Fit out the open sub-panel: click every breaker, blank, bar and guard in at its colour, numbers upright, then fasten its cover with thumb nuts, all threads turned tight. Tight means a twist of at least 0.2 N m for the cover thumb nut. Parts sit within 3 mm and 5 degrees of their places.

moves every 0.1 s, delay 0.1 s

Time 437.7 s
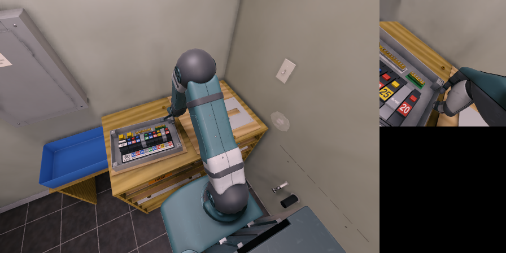C554 R476686400499600493468506595012t515528624i515566625m507544574e504556335 E476554

R562506534498499490500
R562505534497498490500
R561505533497498491500
R561505534497497491500
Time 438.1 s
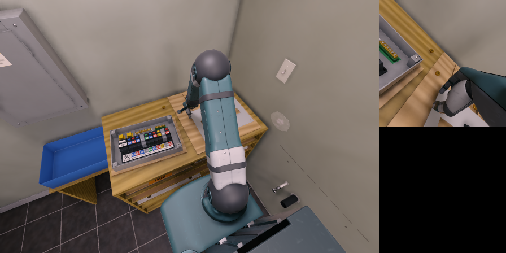C554 R501688414514598489467515593012t515528624i515566625m507544574e514560343 E476554

R562506534496496491500
R562506533495496492500
R562506533495496493500
R560507532496495493500
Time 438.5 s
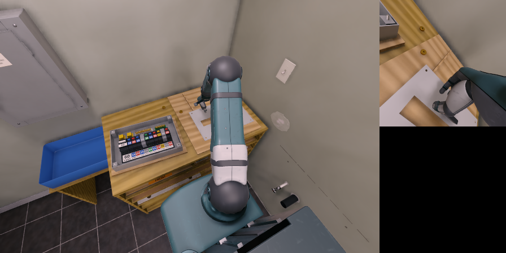C554 R527691428526595484465525590012t515528624i515566625m507544574e526568350 E476554

R556513530496494494500
R548518525496495495500
R531520516498497497500
R515517507
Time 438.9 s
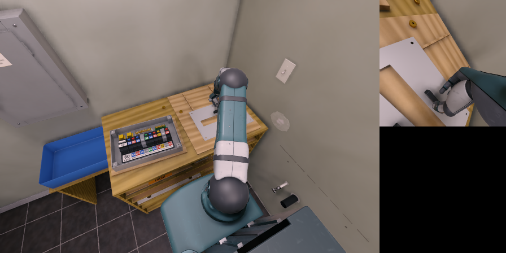C554 R549697440535592480461534586012t515528624i515566625m507544574e536582357 E476554

R505510502500499499500
hold
hold
hold
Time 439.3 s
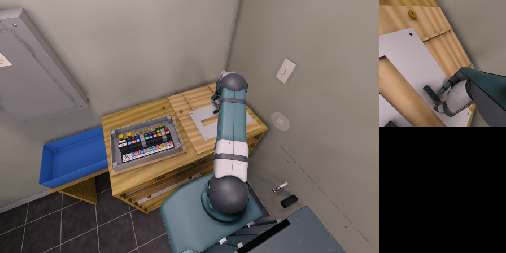C554 R551700441536591480460534585012t515528624i515566625m507544574e538588359 E476554

R500506500
R501512500500501500500
R502515500
R501513500
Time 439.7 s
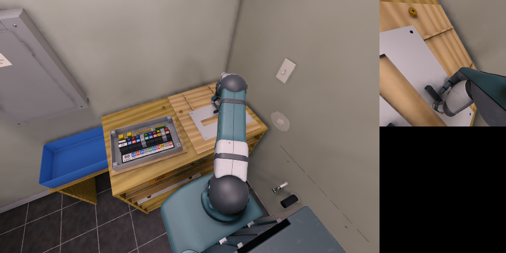C554 R551703441536591480461534585012t515528624i515566625m507544574e538590360 E476554

R500509499
hold
hold
Rt500505500i500496500
hold
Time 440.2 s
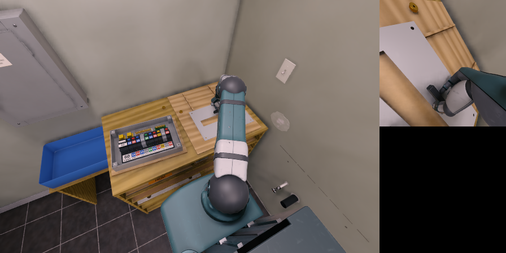C554 R551707441535591480461534585012t515528624i515566625m507544574e538593360 E476554

Rt500505500
Rt500502500i500496500
Rt500499500i500496500
hold
